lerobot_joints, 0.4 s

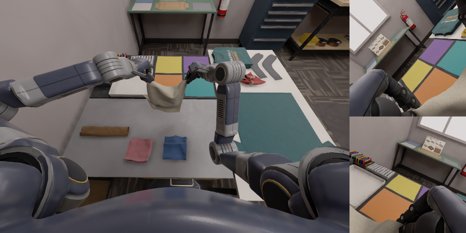R joints -7 31 -2 108 15 -88 15, 537 -64 1117, 15 37 -92, 98 9 20, 0, tips 14 42 126, 26 49 125, 5 49 126, -10 43 56, -22 41 51. L joints 51 90 -90 111 48 -57 53, 538 132 1127, 24 -1 -97, -92 32 -23, 0, tips 16 -38 125, 26 -49 125, 8 -49 126, -10 -43 56, -22 -42 51. Torso joints 686. Base. Head 0 60. Camera 100 1 1530, 50 0 -87, 0 -100 0
{"right_j1.pos": -6.8, "right_j2.pos": 31.1, "right_j3.pos": -1.6, "right_j4.pos": 108.4, "right_j5.pos": 14.8, "right_j6.pos": -88.4, "right_j7.pos": 14.9, "right_grip.pos": 0, "right_thumb_x.pos": 14.5, "right_thumb_y.pos": 42.0, "right_thumb_z.pos": 125.8, "right_index_x.pos": 25.7, "right_index_y.pos": 48.5, "right_index_z.pos": 125.2, "right_middle_x.pos": 5.4, "right_middle_y.pos": 48.8, "right_middle_z.pos": 125.9, "right_ring_x.pos": -10.0, "right_ring_y.pos": 43.3, "right_ring_z.pos": 55.8, "right_little_x.pos": -21.8, "right_little_y.pos": 41.5, "right_little_z.pos": 51.2, "left_j1.pos": 50.5, "left_j2.pos": 89.8, "left_j3.pos": -90.5, "left_j4.pos": 111.1, "left_j5.pos": 48.3, "left_j6.pos": -56.9, "left_j7.pos": 52.9, "left_grip.pos": 0, "left_thumb_x.pos": 15.9, "left_thumb_y.pos": -37.8, "left_thumb_z.pos": 125.1, "left_index_x.pos": 26.1, "left_index_y.pos": -48.5, "left_index_z.pos": 125.2, "left_middle_x.pos": 8.0, "left_middle_y.pos": -48.7, "left_middle_z.pos": 125.6, "left_ring_x.pos": -10.0, "left_ring_y.pos": -42.8, "left_ring_z.pos": 55.9, "left_little_x.pos": -21.8, "left_little_y.pos": -42.1, "left_little_z.pos": 50.6, "t1.pos": 685.7, "forward.pos": 0.0, "left.pos": 0.0, "turn_left.pos": 0.0, "pan.pos": 0.1, "tilt.pos": 60.0}

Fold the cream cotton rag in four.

{"right_j1.pos": -7.6, "right_j2.pos": 35.2, "right_j3.pos": -5.8, "right_j4.pos": 108.6, "right_j5.pos": 4.7, "right_j6.pos": -92.2, "right_j7.pos": 14.3, "right_grip.pos": 0, "right_thumb_x.pos": 17.6, "right_thumb_y.pos": 70.2, "right_thumb_z.pos": 115.1, "right_index_x.pos": 20.2, "right_index_y.pos": 37.0, "right_index_z.pos": 120.3, "right_middle_x.pos": 4.9, "right_middle_y.pos": 36.2, "right_middle_z.pos": 119.1, "right_ring_x.pos": -10.2, "right_ring_y.pos": 43.6, "right_ring_z.pos": 55.6, "right_little_x.pos": -21.4, "right_little_y.pos": 41.5, "right_little_z.pos": 51.2, "left_j1.pos": 48.2, "left_j2.pos": 86.8, "left_j3.pos": -91.6, "left_j4.pos": 109.9, "left_j5.pos": 42.8, "left_j6.pos": -62.6, "left_j7.pos": 63.4, "left_grip.pos": 0, "left_thumb_x.pos": 17.2, "left_thumb_y.pos": -63.2, "left_thumb_z.pos": 114.9, "left_index_x.pos": 20.6, "left_index_y.pos": -37.8, "left_index_z.pos": 120.6, "left_middle_x.pos": 4.6, "left_middle_y.pos": -37.2, "left_middle_z.pos": 119.1, "left_ring_x.pos": -9.9, "left_ring_y.pos": -42.4, "left_ring_z.pos": 56.0, "left_little_x.pos": -21.2, "left_little_y.pos": -41.3, "left_little_z.pos": 51.2, "t1.pos": 687.9, "forward.pos": 0.0, "left.pos": 0.0, "turn_left.pos": 0.0, "pan.pos": 0.2, "tilt.pos": 60.0}
